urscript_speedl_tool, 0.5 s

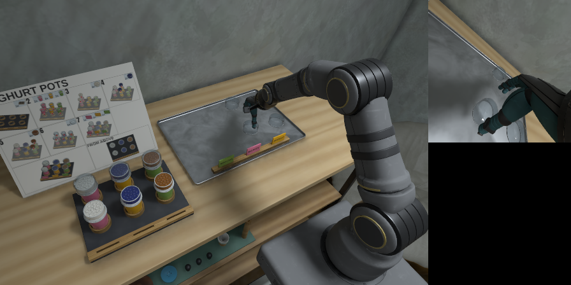R 162 666 752, 0 100 0, -24 0 97, 78, tips 13 -6 104, 18 84 106, 4 84 105. Base. Camera 738, 4 73 68, 100 -5 0

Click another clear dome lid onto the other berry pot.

speedl(in_tool([-0.006, 0.001, 0.032, 0.00, 0.00, 0.00]), a=5)
rq_move(9)
set_thumb([0.000, 0.000, 0.000])
set_index([0.000, 0.000, 0.000])
set_middle([0.000, 0.000, 0.000])
set_base([0.000, 0.000, 0.000])
